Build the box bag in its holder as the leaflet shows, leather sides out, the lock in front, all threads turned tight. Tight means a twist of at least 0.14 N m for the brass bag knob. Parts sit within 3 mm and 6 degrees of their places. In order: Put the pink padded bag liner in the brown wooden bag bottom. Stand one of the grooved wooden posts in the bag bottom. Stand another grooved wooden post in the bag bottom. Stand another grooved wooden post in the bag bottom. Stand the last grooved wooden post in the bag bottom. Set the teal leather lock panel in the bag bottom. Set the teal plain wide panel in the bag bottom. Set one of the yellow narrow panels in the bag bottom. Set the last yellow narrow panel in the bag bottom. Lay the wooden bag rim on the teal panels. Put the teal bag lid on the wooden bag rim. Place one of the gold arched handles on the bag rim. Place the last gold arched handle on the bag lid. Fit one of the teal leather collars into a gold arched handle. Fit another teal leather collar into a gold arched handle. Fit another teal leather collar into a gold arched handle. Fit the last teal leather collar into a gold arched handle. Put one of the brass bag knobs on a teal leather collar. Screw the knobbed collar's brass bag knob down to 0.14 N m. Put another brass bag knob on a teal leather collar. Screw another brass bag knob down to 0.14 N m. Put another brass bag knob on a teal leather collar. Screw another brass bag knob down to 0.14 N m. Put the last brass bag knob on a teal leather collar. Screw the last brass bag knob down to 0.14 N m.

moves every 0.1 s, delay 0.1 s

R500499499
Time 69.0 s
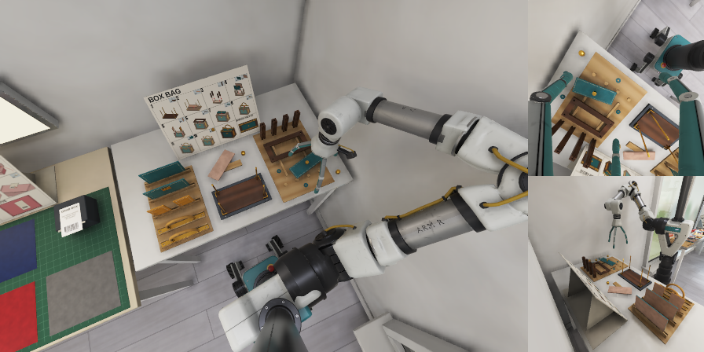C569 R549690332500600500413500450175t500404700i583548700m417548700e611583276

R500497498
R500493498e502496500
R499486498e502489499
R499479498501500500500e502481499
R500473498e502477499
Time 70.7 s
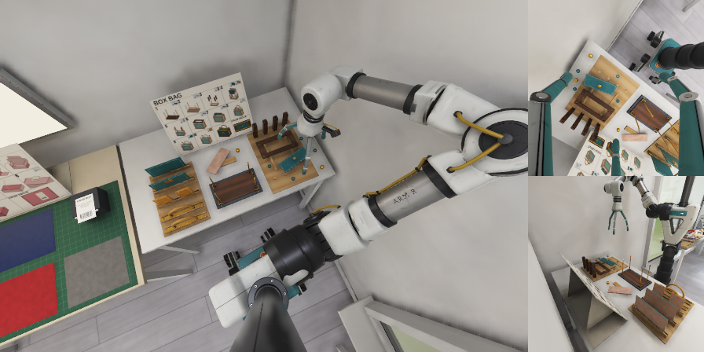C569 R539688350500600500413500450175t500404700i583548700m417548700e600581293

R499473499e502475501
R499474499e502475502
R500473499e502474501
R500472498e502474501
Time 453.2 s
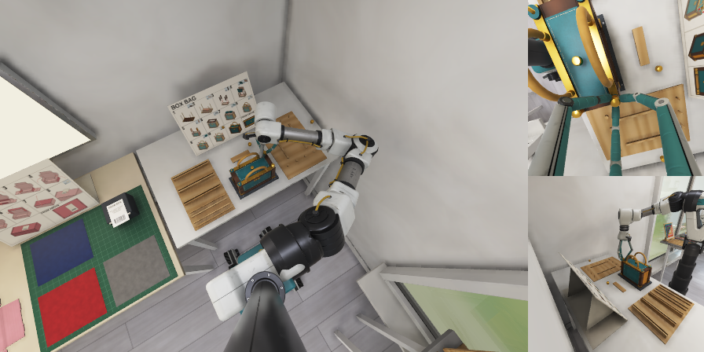C569 R505744374499600500530501595013t500485699i511507698m490505698e590685344

R499498498500491500500t500499500m499501500
R499499499500487500500t500498500i501500500m499500500
R499499499500471500500t500498500i501501500m498500500
R500499499501453500500t500498500i502501500
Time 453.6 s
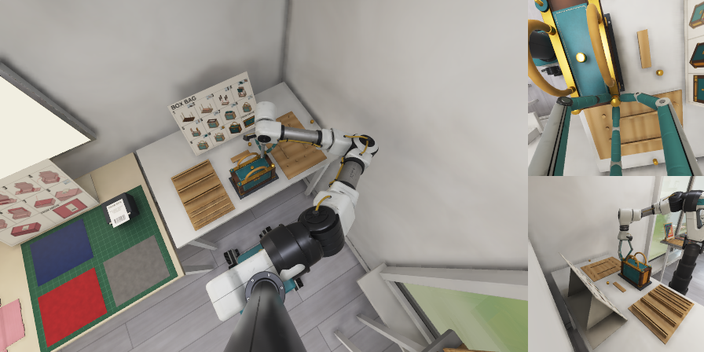C569 R504744374499600499518501598018t500483699i513508699m488507699e590685344

R500498498501439500500
R500498498501437500500m498501500
R499498498501453499500i501500500m497502500
Ri502501500
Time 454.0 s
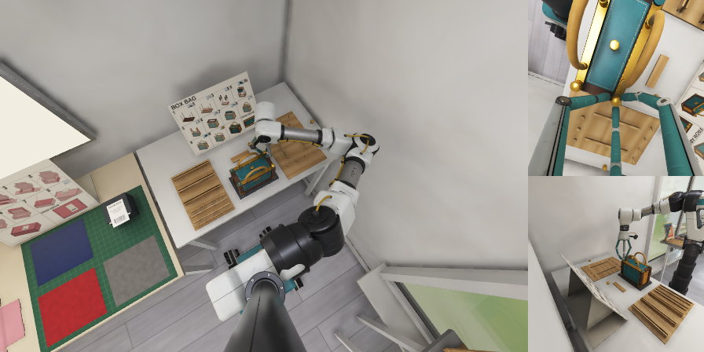C569 R505744374499600500455500589022t500481699i515509699m486508699e591683345

R499498498
hold
Rm499501501
Ri500500501
hold
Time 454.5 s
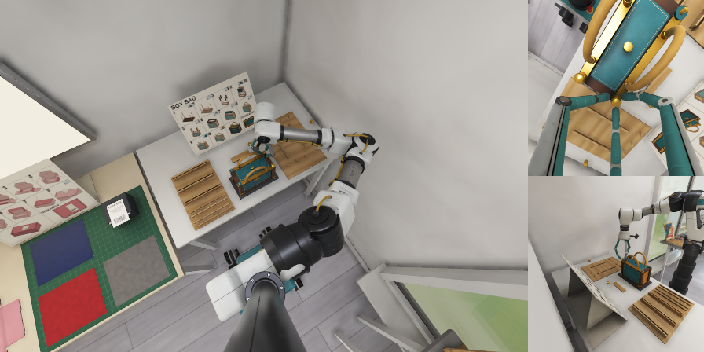C569 R505744374500600500443500582026t500481699i517510700m483510700e590683345

hold
hold
R499499499
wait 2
R499498498t500505500i495497500m505497500
hold
Rt500501500i499499500m501499500
Rt500504498i494496497m505497497
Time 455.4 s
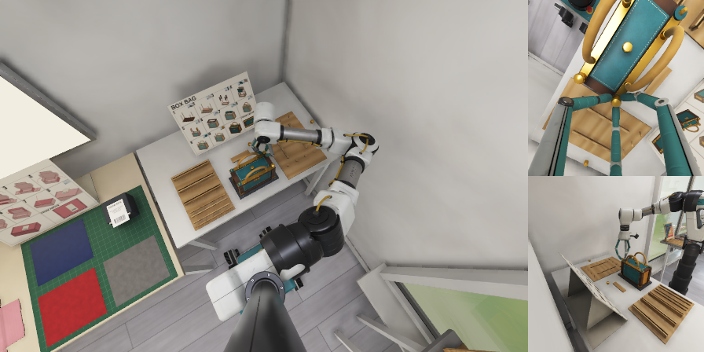C569 R504744374500600500443500582016t500485699i513508699m488507699e590683345

Rt500505498i492495497m507496497
Ri493496497m506497498
Rt500507498i490494496m508495497
Rt500509497i488492495m511494496
Rt500509497i487492495
Ri488492495
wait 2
R499498499500503500500
R499498499500506500500
R499498499500509500500
R500498499500510500500
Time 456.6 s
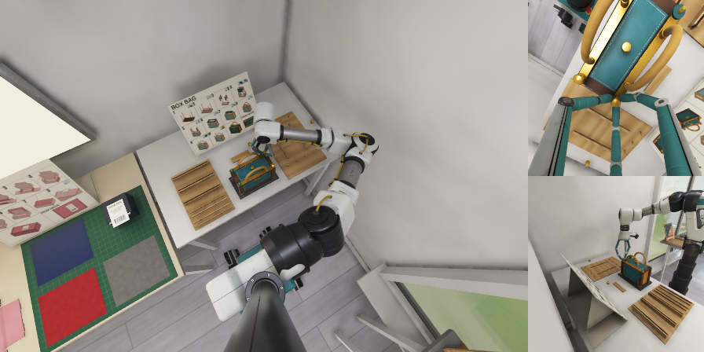C569 R504744374500600500445500584014t500486699i512507699m489506699e590683345

R500498499500510500500
R499498498500510500500
R499498498500510500500m509492496
R499498498500510500500
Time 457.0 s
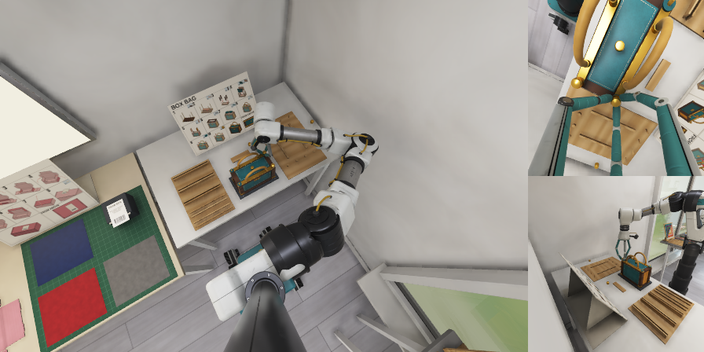C569 R504744374500600500455500589014t500486699i513506699m490507699e590684345

R499498498500510500500
R499498498500510500500t500510497i485494495m510490496
R499499498500510500500t500512496i483493494m511488495
R499499498500509500500t500513496i481493493m513487494
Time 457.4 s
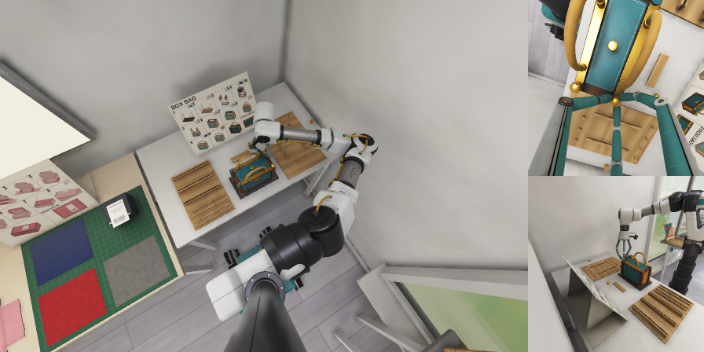C569 R504744373500600500466500594014t500486699i513505699m490508699e590684345

R499498498500508500500m512486494
R499498498500506500500t500512496i482494493m511486494
R499498498500504500500i482495494m510485494
R499498498500504500500
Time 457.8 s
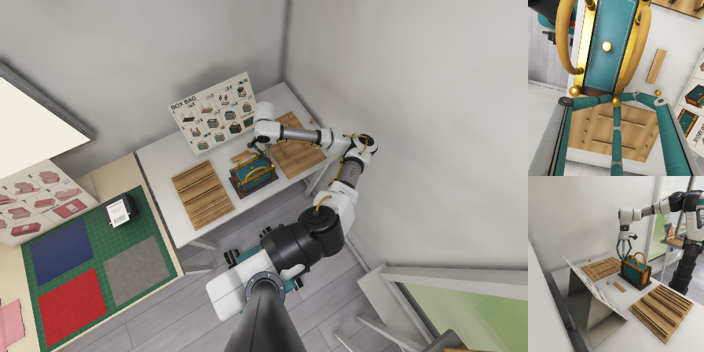C569 R504744373500600500475500597014t500486699i513505699m490508699e590684345

R499498498500504500500
R499499498500504500500
Rt500511496i481497493m510486494
R499498499501503500500t500509497i482496494m512493495
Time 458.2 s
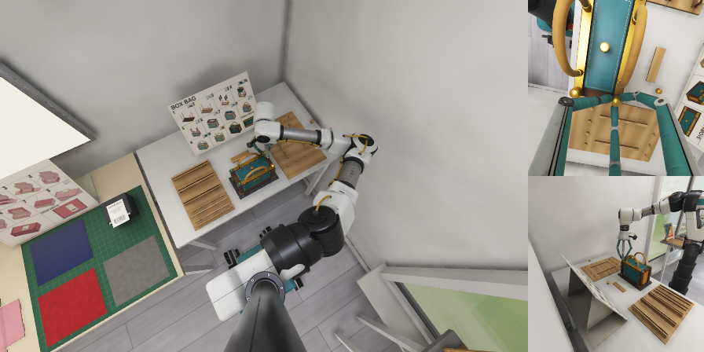C569 R504744373500600499479501598013t500487698i513506699m488503698e590685345

R499498499501504500500i482496494m512494495
R499498499500504500500i481496493m513494495
R499498499500504500500
R499498499500504500500
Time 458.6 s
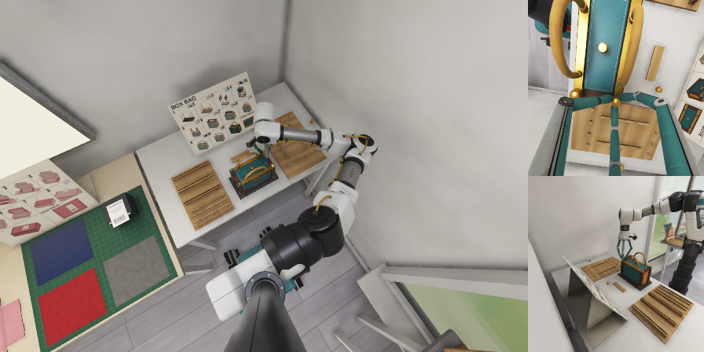C569 R504744373500600500482500598013t500487698i513506699m488504698e590685345

R499498499500506500500
R499498499500508500500
R499499499500507500500
R499498500500506500500
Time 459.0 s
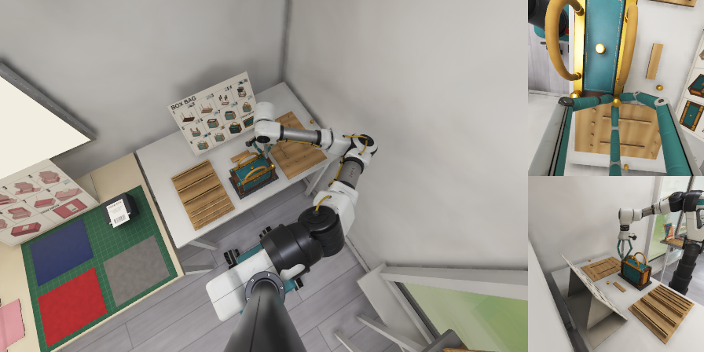C569 R504744373500600500488500599013t500487698i513506699m489504698e590685345

R499498500500505500500i480498493m513493495
R498498500500504500500
R498498499501504500500
R499498499501504500500
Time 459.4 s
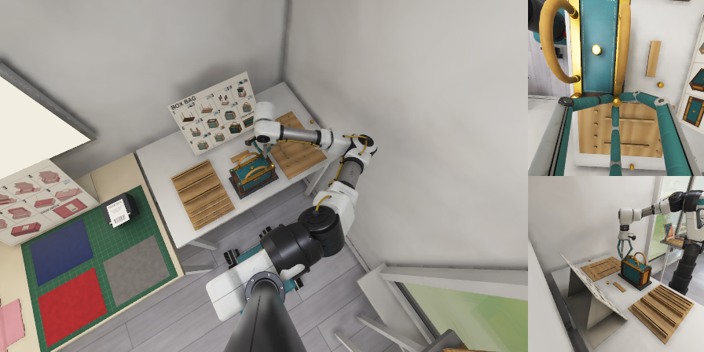C569 R504744373500600499494501600013t500487698i514506699m489505698e589685345

R499499499501504500500t501510497i478498493m514492495
R500499500500504500500m516492494
R500498500500504500500
R500498500500504500500i479499493m515491494
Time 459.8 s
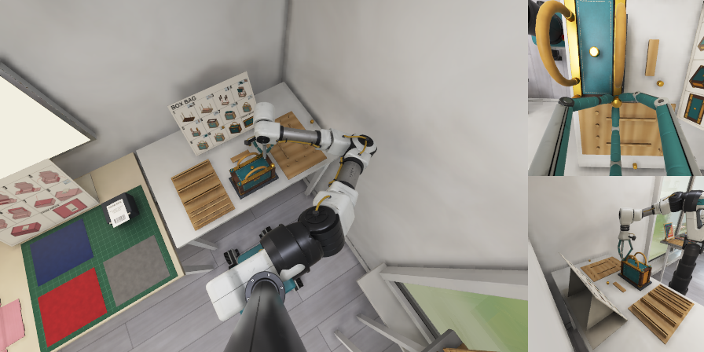C569 R504744373500600500498500600013t500488698i512505699m488506699e589685345

Rt501509497i480499493
R500499500500504500500t501508497i480500493
R500499500500506500500
R500499500500508500500
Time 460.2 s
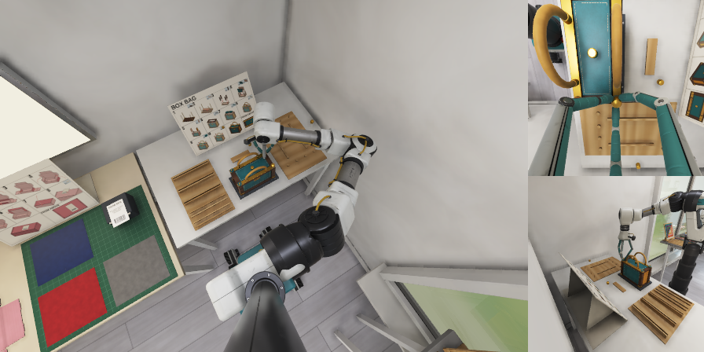C569 R504744373500600500501500600014t500488698i512506699m488506699e589685345

R500498500501507500500i479500493m516490493
R500498500501506499500t501509497i478500493m518489492e503496500
hold
R501499500500504500500
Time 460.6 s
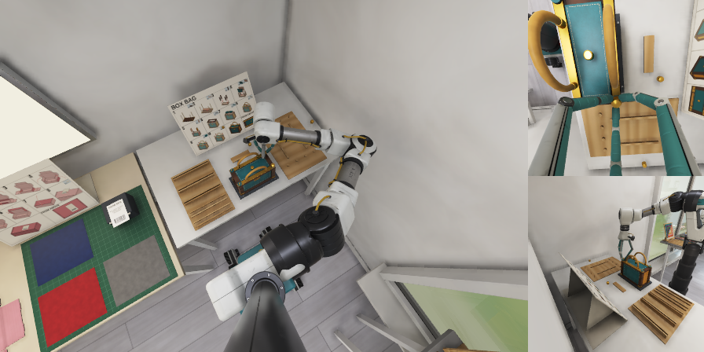C569 R504744373500600500509500600013t500488698i512505699m488507699e589686345

R501499500500504500500
R501499500500504500500i478501493m517489493
R501499500500504500500
R500499500500504500500
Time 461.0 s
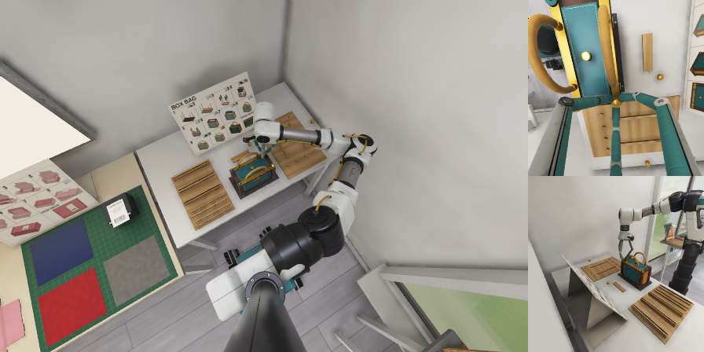C569 R504744374500600500513500599013t500488698i512505699m488507699e590685345

R501499500500504500500
R500499500500504500500
R501499500500504500500
R501498499501504500500
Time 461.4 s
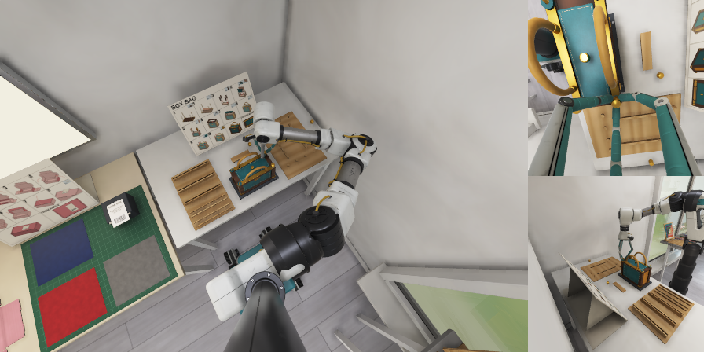C569 R504744374500600499517501599013t500488698i512505699m488507699e590685345

R501498499501504500500
Rm516487492
R500499500500504500500
hold
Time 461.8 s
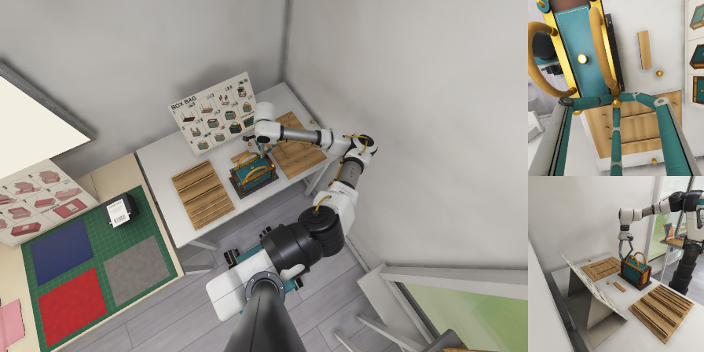C569 R504744374500600500521500598013t500488698i512505699m488508699e590685345

R500499500500504499500
R500499499500504499500
R500498499500504500500t500510497i477501493m517485492
R501498499500504500500
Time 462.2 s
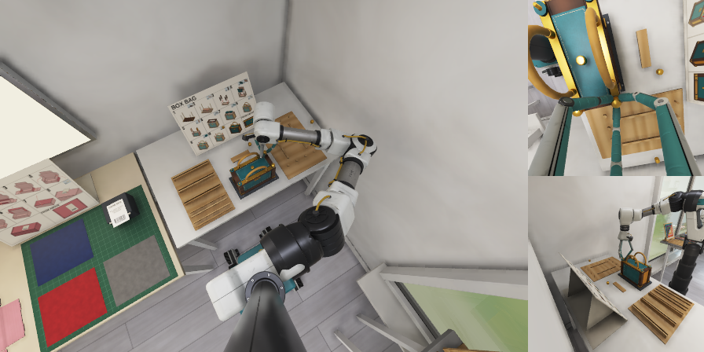C569 R504744374500600500524500597013t500488698i512505699m488508699e590685345

R501499499500504500500
R500499499500504500500m516484492
R500499499500500500500t500509497i478502493m515484492
hold
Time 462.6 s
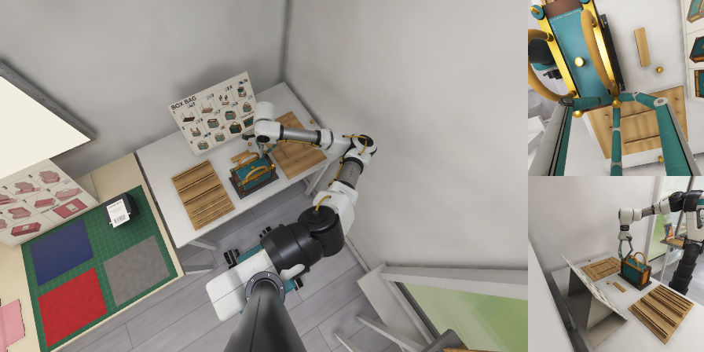C569 R504744374500600499528500596013t500488698i512505699m488508699e590685345

hold
hold
hold
R500499499500504500500
R500499499500506500500
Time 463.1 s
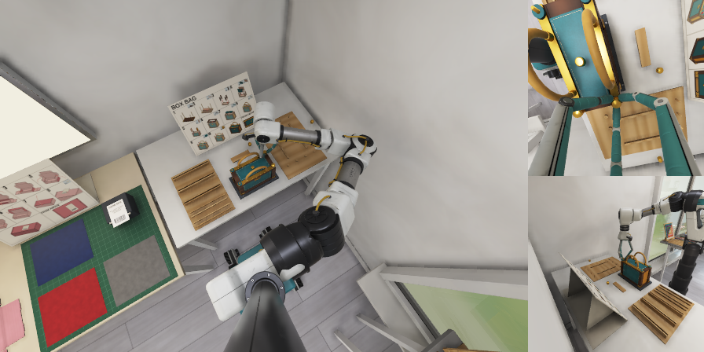C569 R504744374500600499527501596013t500488698i512505699m488508699e590685345

R500499499500506500500
Ri479502493m514483492
hold
hold
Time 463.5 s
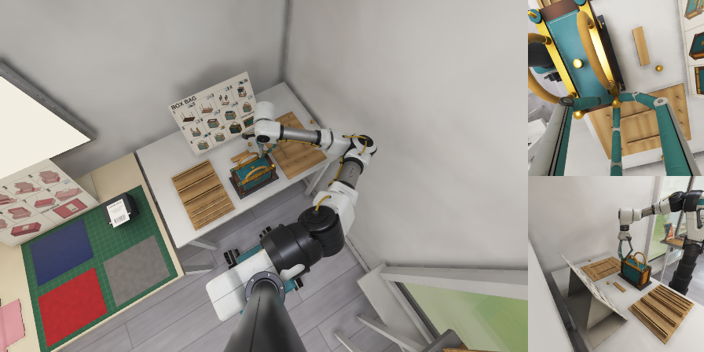C569 R504744374500600499531501595013t500488698i512504699m488508699e590685345

Rt500506498i484501495m512488494
Rt500502500i495501499m504495499
Rt500499500i500501500m499500500
Rt500499500i501502500m499500500
Rt500499500i501502500m498501500
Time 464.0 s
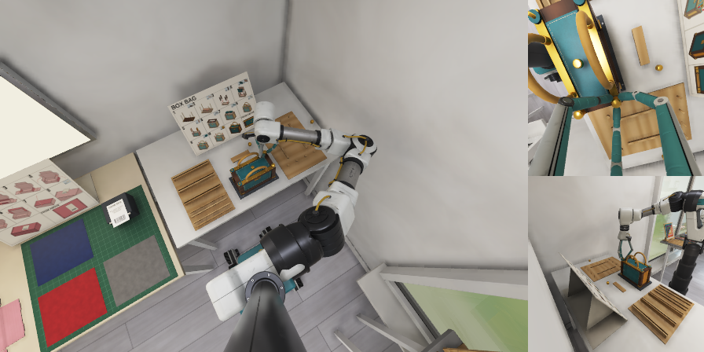C569 R504744374500600499532501595016t500486698i514504699m487509699e590685345

Rt500498500i501502500m498501500
Rt500497500i502502500m497501500
Rm498500500
Rt500498500i502502500m499500500
Rt500498500i501503500m499500500
hold
Rt500498501
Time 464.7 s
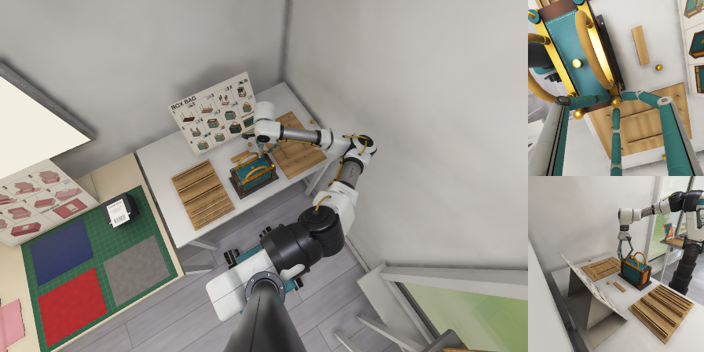C569 R504744374500600499532501595026t500481699i517509699m483510699e590685345

Rm499500500
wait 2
R500486499t500498500i502501500m499501500
R501475500500498500500
R508471508500492500500t500499500
R517479516500485499500
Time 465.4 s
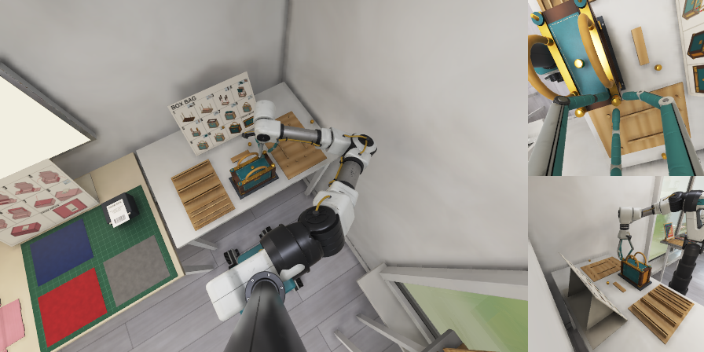C569 R504741374500600499532501595030t500478699i518510699m482511699e590684345

R528493528500480499500
R536506535500477499500
R541515539500477499500
R542519540500477499500
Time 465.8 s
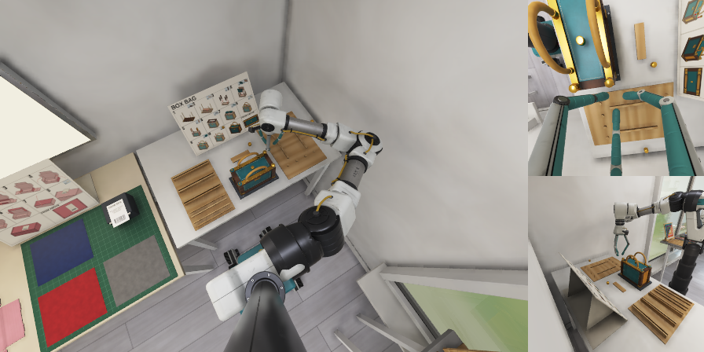C569 R512737382501600499513501599031t500478699i519510699m482511699e593680344

R542521540500477499500
R542521540500477498500
R542521540500476499500
R542520541501477499500
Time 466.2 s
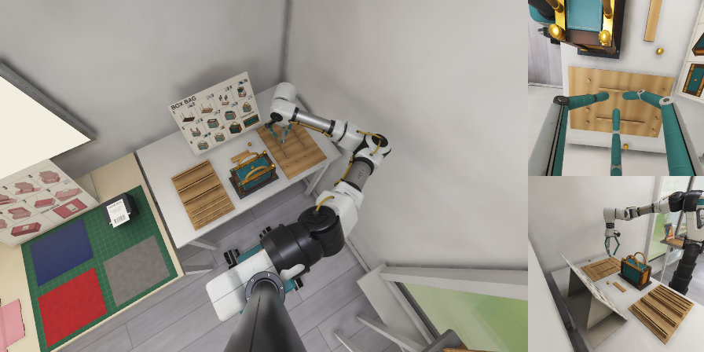C569 R526744395502600498486502599031t500478699i519510699m482511699e598678341

R542520540501477499500
R541521540501477499500
R541521540501476498500
R541521540501476498500
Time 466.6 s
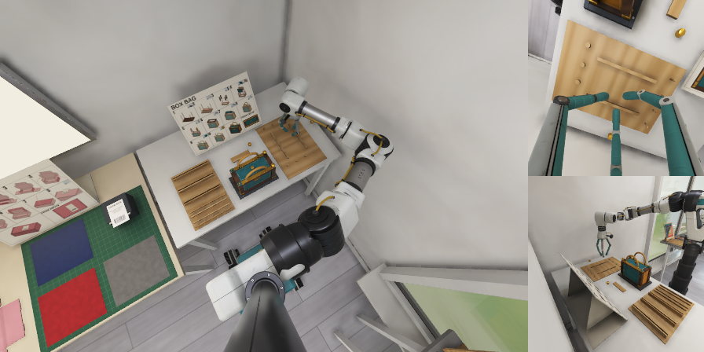C569 R540751409503600499460502592031t500478699i519510699m481511699e599678341

R541520540501477498500e491502506
R542520540501477499500
R542520540502477499500
R541520539502477499500
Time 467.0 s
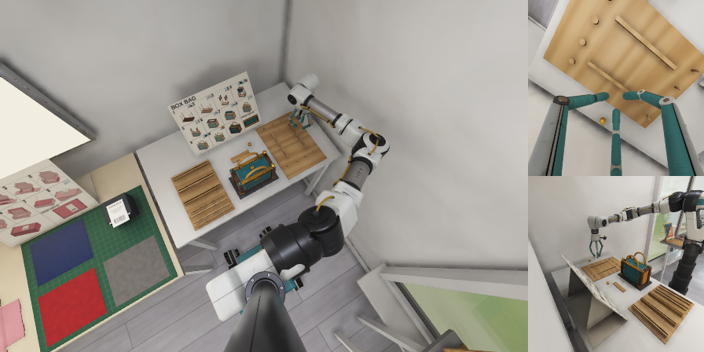C569 R554759423505600500437503578031t500478699i519510699m481511699e596679342

R539518536502478498500
R534516532501480499500
R528513526501484499500
R521510520501488499500
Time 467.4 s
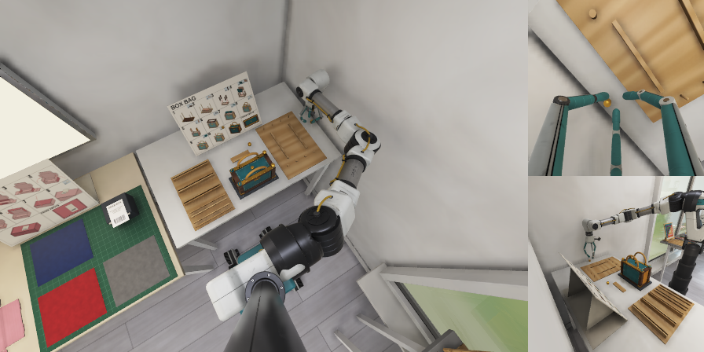C569 R567765436505600502420503560031t500478699i519510699m481511699e589681346

R513505511502493499500
hold
hold
R500498498
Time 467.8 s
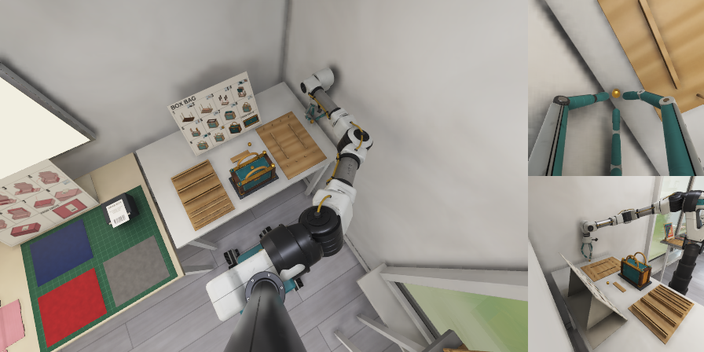C569 R573769441505600503414503551031t500478699i519510699m481511699e585682348

hold
hold
R499510497500499499500
R499520496
R499526496
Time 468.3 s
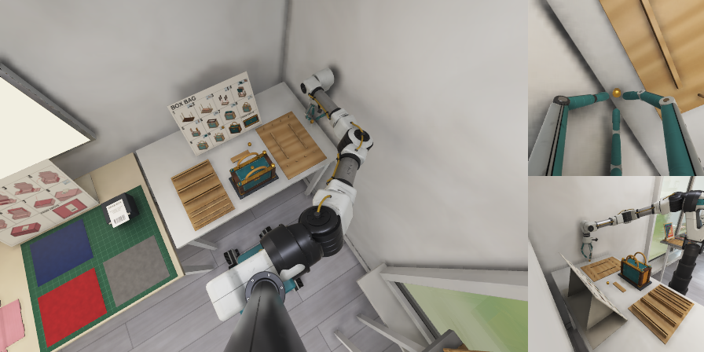C569 R573769442506600504414503551031t500478699i519510699m481511699e585682348

R499523498
R499514498
hold
hold
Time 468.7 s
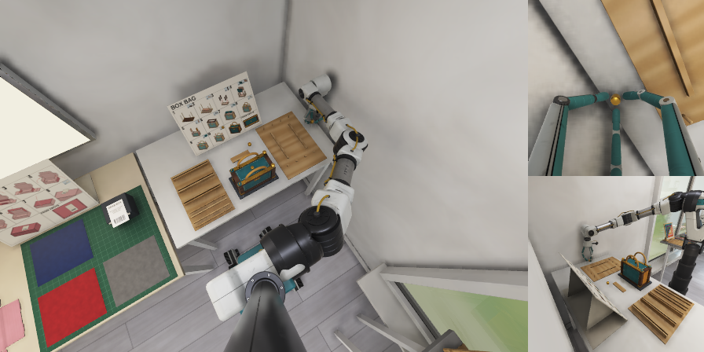C569 R573778441506600503413504550031t500478699i519510699m481511699e582686348

hold
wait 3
R499497497
hold
hold
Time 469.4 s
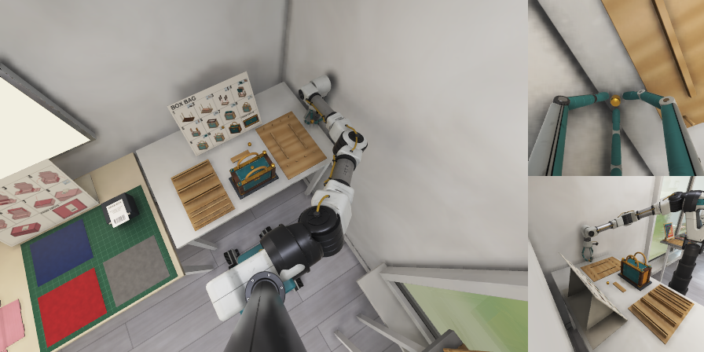C569 R573778441506600503413504550031t500478699i519510699m481511699e582686348

hold
Rt500503500i498499500m502498500
Rt500508500i493497500m507496500
Rt500501500i499500500m501499500
Rt500505498i494496498m507496498
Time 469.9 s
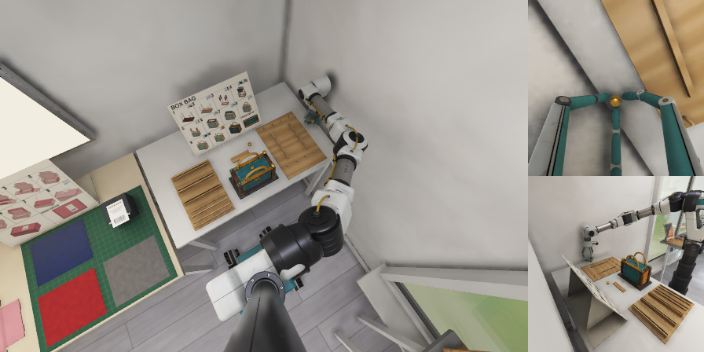C569 R573778441506600503413504550024t500482700i516509699m484509699e582686348

Rt500510497i488493496m512493496
Rt500512497i486492496m514492496
Rt500508498i490495497m510494497
Ri490494497m510494496
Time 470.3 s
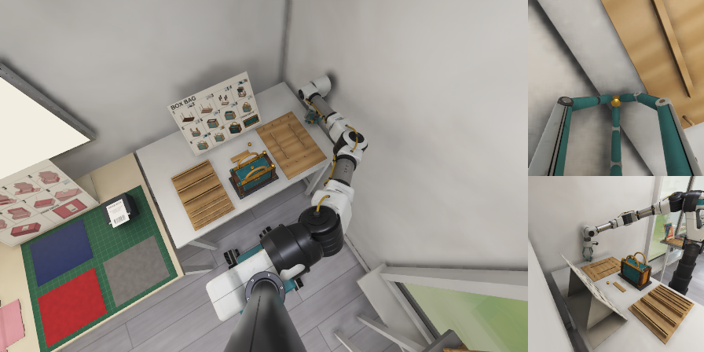C569 R573778441506600503413504550015t500486698i512507698m488507699e582686348

hold
Ri490494496m511493495
Rt500508498i489494496
hold
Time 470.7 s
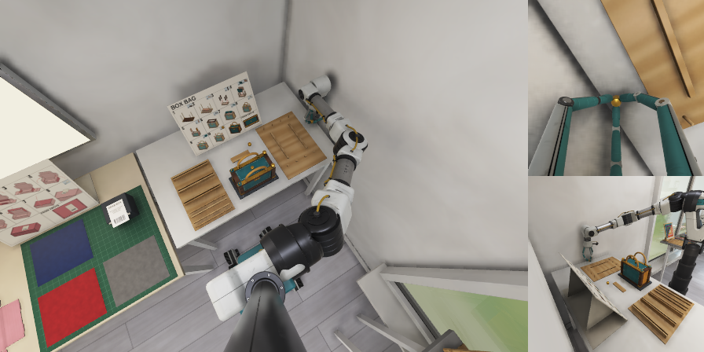C569 R573778441506600503413504550014t500486698i512507699m489507699e582686348

Rt500509497
R500493497500499500500i488493496m511494496
R499483497500498500500
R494470493500493500500
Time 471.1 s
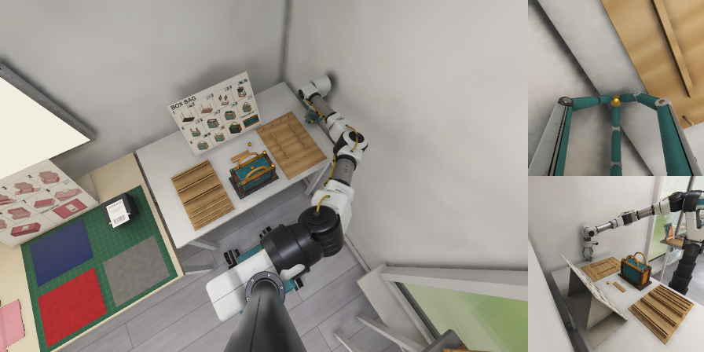C569 R573778441506600503413504550014t500486699i512507699m489507698e582686348

R485459485500487500500
R473457475500480500500e529481489
R463461466500477500500
R455466460500475500500
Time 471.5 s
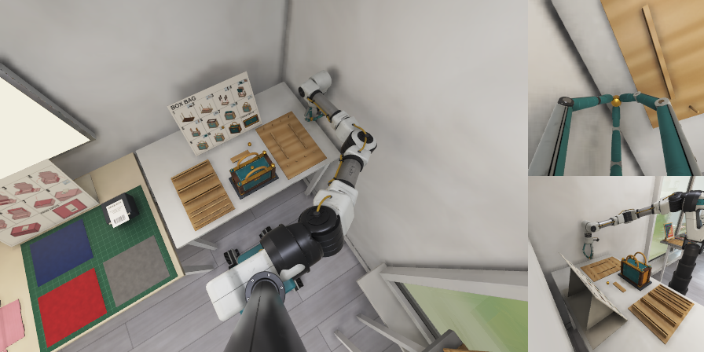C569 R569767438506600505408504539014t500486698i512507699m489507699e590681345

R451470457499475500500
R450470456499475501500
R450471456499475501500
R451471456499475501500
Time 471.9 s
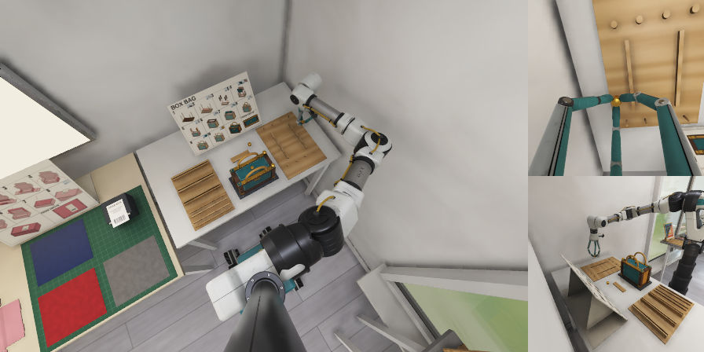C569 R554757425505600506401504511014t500486698i512507699m489507699e598676341

R451471456499475500500
R451471457499475500500
R450471457499475500500
R451471457499475501500
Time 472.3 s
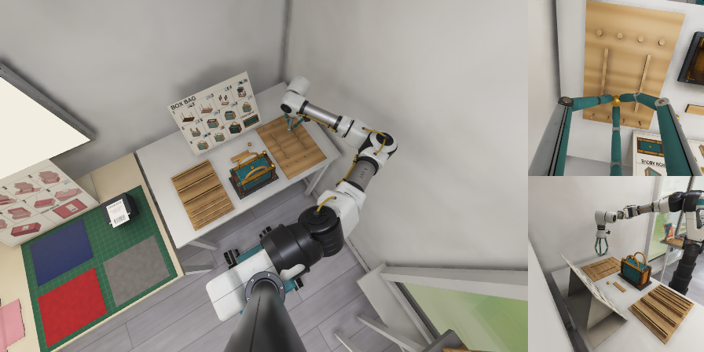C569 R537747411503600507402504482014t500486698i512507699m489507699e600674340

R451471457499475501500e492497507
R451471457499475500500e489498509
R451471457500475500500
R450472457500475500500
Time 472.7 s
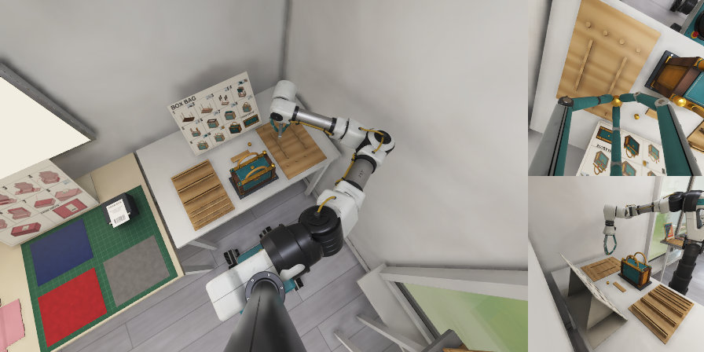C569 R521738397500600507411504455014t500486698i512507699m489507699e598674343

R451472457499475500500
R450471457499475500500
R451471458499474500500i487493495
R450472457500474500500e469495519
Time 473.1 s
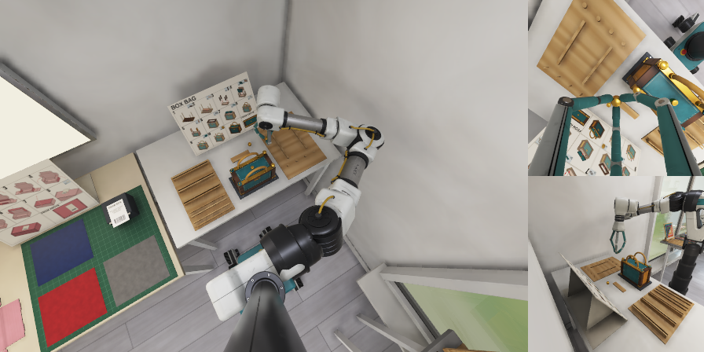C569 R504729384498600507428504431014t500486698i512507699m489507699e590675348

R450474457500475500500e467487520
R450479456499475500500e466480520
R449488455499475500500e462486518
R450501456499475500500e461498515
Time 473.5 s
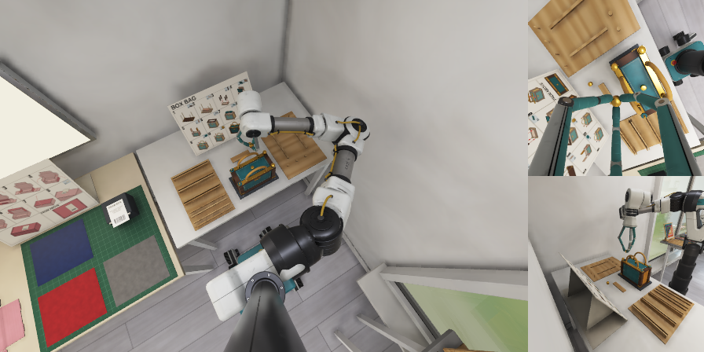C569 R488721370497600506451504413014t500486698i512507699m489507699e578672355

R452517457500475500500e461512510
R458530463500476501500e466520505
R465538469500477501500
R474539477499481501500
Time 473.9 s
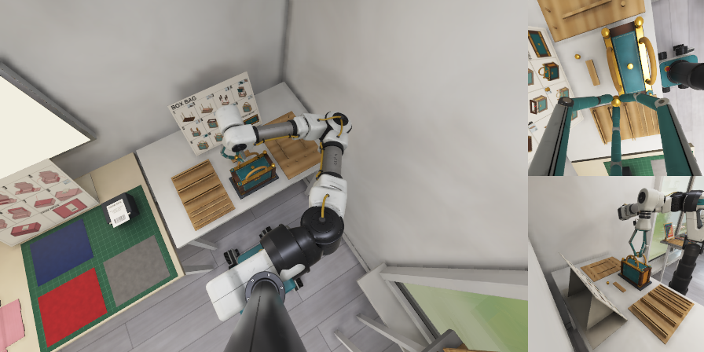C569 R472725356495600505478504403014t500486698i512507699m489507699e564674360

R481533483500485500500
R488523488500490500500
R493512493500494500500
R497504496500497501500
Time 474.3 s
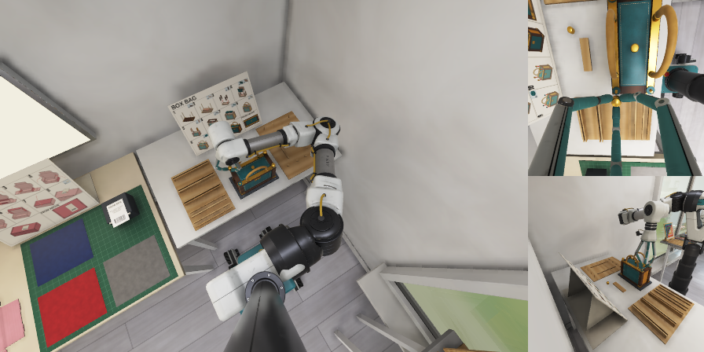C569 R465736350495600503497503400014t500486698i512507699m489507699e558680359

hold
hold
R500499499
hold
